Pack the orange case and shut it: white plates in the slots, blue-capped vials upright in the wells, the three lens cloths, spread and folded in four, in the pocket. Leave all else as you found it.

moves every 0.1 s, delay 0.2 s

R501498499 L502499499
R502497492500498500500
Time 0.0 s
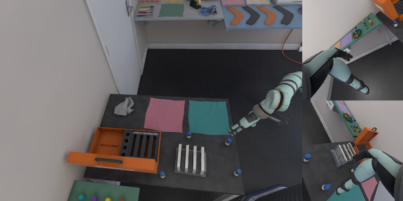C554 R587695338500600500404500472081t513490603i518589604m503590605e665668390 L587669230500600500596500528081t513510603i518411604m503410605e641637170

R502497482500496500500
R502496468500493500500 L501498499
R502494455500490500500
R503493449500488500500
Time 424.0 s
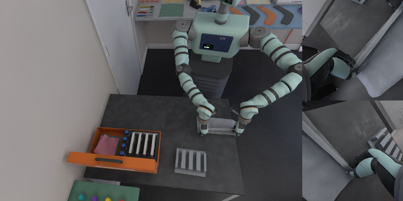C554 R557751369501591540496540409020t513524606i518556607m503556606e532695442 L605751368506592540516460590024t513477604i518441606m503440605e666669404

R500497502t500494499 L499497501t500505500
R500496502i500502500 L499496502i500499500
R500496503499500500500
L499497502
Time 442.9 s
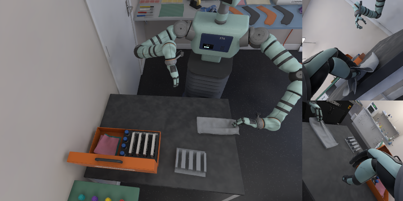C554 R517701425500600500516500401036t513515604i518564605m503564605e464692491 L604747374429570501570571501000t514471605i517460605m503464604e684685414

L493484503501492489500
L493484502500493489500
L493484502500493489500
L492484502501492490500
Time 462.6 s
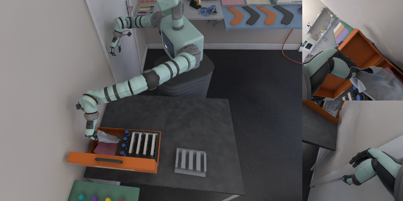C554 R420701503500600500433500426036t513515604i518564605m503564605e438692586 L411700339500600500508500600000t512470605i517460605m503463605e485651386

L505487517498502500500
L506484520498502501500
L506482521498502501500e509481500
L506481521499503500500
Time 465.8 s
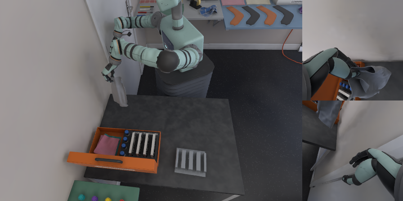C554 R420701503500600500433500426036t513515604i518564605m503564605e438692586 L427679416500600499581500559000t512470605i517460605m503463605e505624384

hold
hold
hold
hold
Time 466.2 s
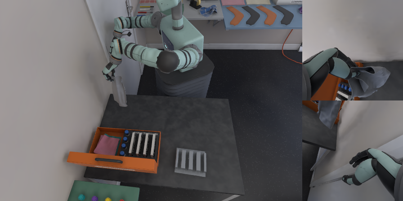C554 R420701503500600500433500426036t513515604i518564605m503564605e438692586 L427679417500600500582500558000t512470605i517460605m503463605e505624384

L501499499
hold
hold
hold
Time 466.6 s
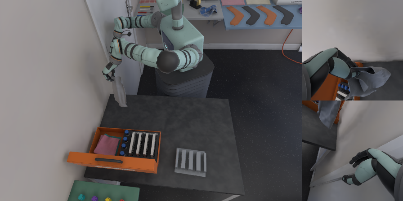C554 R420701503500600500433500426036t513515604i518564605m503564605e438692586 L427679416500600500582500558000t512470605i517460605m503463605e505624384

hold
hold
hold
hold
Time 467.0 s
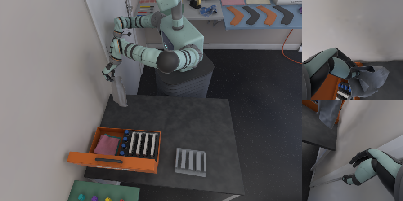C554 R420701503500600500433500426036t513515604i518564605m503564605e438692586 L427679416500600500582500558000t512470605i517460605m503463605e505624384

hold
hold
hold
hold
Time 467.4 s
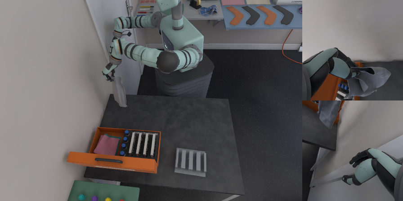C554 R420701503500600500433500426036t513515604i518564605m503564605e438692586 L427679416500600500582500558000t512470605i517460605m503463605e505624384

hold
hold
hold
hold
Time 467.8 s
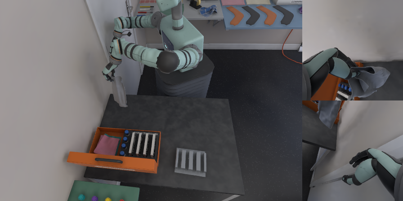C554 R420701503500600500433500426036t513515604i518564605m503564605e438692586 L427679416500600500582500558000t512470605i517460605m503463605e505624384

hold
hold
hold
hold
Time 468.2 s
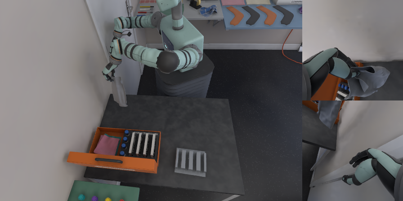C554 R420701503500600500433500426036t513515604i518564605m503564605e438692586 L427679416500600500582500558000t512470605i517460605m503463605e505624384

hold
hold
hold
hold
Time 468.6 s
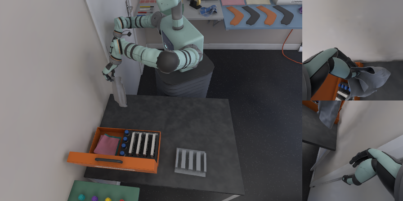C554 R420701503500600500433500426036t513515604i518564605m503564605e438692586 L427679416500600500582500558000t512470605i517460605m503463605e505624384

hold
hold
hold
hold
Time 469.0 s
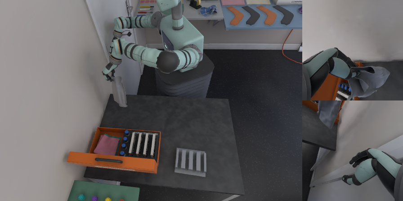C554 R420701503500600500433500426036t513515604i518564605m503564605e438692586 L427679416500600500582500558000t512470605i517460605m503463605e505624384

hold
hold
hold
B497501507
B491504521
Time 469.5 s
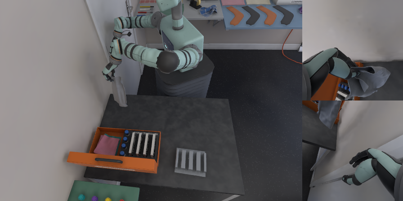C554 R420701503500600500433500426036t513515604i518564605m503564605e438692586 L427679416500600500582500558000t512470605i517460605m503463605e505624384

B484507536
B479510549
B474511560
B471512566
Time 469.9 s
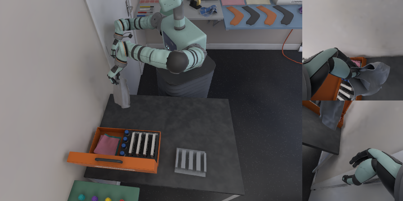C554 R426702491501600500441500419036t513515604i518564605m503564605e437692575 L442679406500600500575500566000t512470605i517460605m503463605e525624381

B470513568
B471512567
B474511562
B478510553
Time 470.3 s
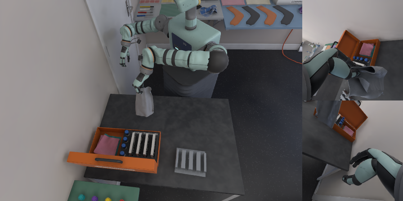C554 R444701469500600500458500409036t513515604i518564605m503564605e437692553 L478679388500600500561500580000t512470605i517460605m503463605e562624381

B483508540
B489505525
B495502511
B496503511
